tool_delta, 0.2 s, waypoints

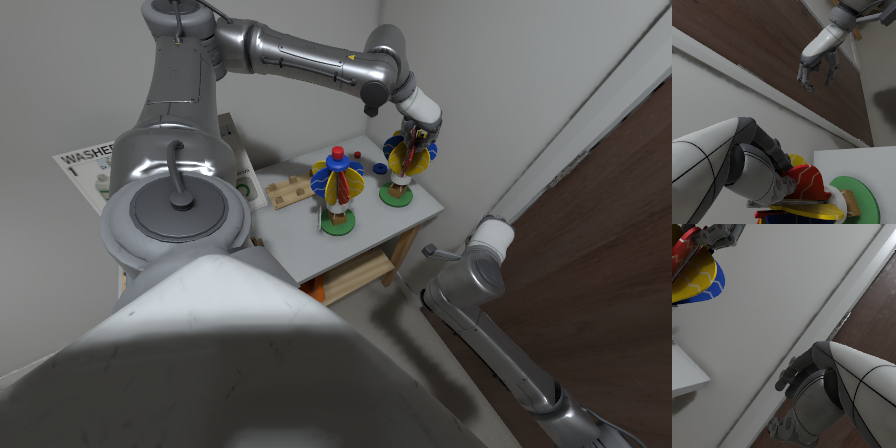R 362 480 308, 39 82 41, 57 -57 60, 34, tips 14 26 134, 26 76 136, 7 76 136, -11 43 71. L 204 359 520, 9 94 32, -93 -3 36, 0, tips 18 -45 134, 24 -61 135, 6 -59 133, -11 -43 71. Base. Head 43 54. Camera 1362, 0 81 59, 100 0 0

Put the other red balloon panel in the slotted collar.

R500500500500500500501t500500500m500500500r500500500 L504500512500500500500t503488495i499507498m500507497r500500499 B500500500
